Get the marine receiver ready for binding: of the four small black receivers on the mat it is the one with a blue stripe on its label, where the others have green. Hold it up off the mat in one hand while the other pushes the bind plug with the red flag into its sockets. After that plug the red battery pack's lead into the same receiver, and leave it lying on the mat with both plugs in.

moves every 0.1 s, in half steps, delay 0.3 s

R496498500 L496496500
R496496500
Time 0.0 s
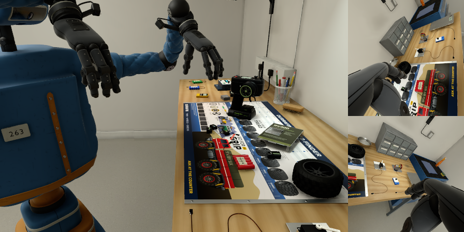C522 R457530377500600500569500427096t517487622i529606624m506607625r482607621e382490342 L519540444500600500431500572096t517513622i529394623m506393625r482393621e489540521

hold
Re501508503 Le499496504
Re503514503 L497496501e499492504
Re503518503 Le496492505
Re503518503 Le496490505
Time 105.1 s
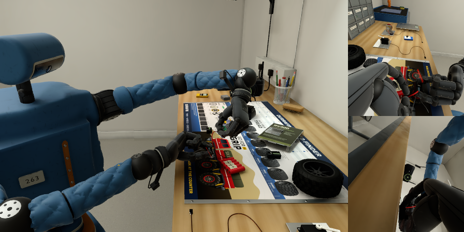C522 R523594417599512497507468595010t512528623i525565625m506545563r486542557e413594347 L534587427434575496470478593000t517464608i525446609m506455564r486458556e503561502

R493492514526484510500e497526525 L485500494512488532500e510508480
R492490516534480512500e498532529 L484502492512490530500
R493496514529482513500 L481502493512490530500
R493494512527484512500 L479504494512490530500
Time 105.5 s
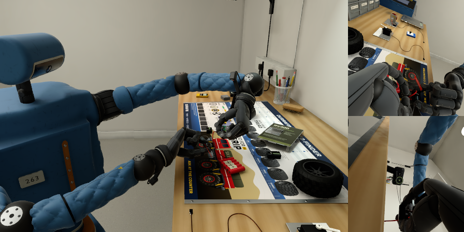C522 R521593420597521512500450587010t512528623i525565625m506545563r486542557e412600351 L532587425417555495469461587000t517464608i525446609m506455564r486458556e505561497

R490496515527484512500e502508522 L476506495510490529500e501500496
R491498512524486511500e504502518 L474508495510488529500
R495496507515492506500e504500512 L472508496512488530500
R497496503e504500508 L474508497510490529500
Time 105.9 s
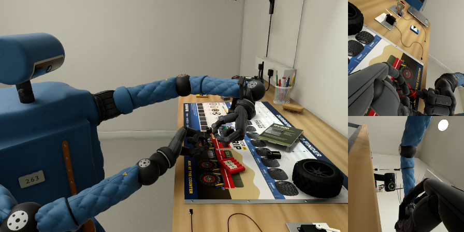C522 R520592424592525529495433574010t512528623i525565625m506545563r486542557e412603354 L529587423408537493473448581000t517464608i525446609m506455564r486458556e506562496

L484504498506494517500
R496496500500500500500 L492498499502498505500
hold
hold
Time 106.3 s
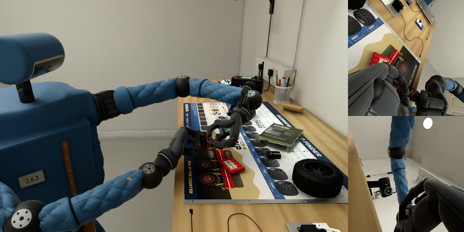C522 R520593426589526538494424565010t512528623i525565625m506545563r486542557e412604356 L523589422402516487480436574000t517464608i525446609m506455564r486458556e505563497

L495498502500504500500
L492500504501506503500
L491502501
L493504502500502500500
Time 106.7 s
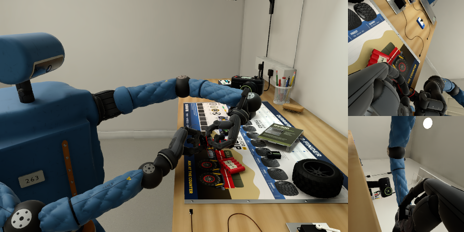C522 R520593426589526538494424565010t512528623i525565625m506545563r486542557e412604356 L523589422402514487481435573000t517464608i525446609m506455564r486458556e505564498

hold
L495498502
hold
hold
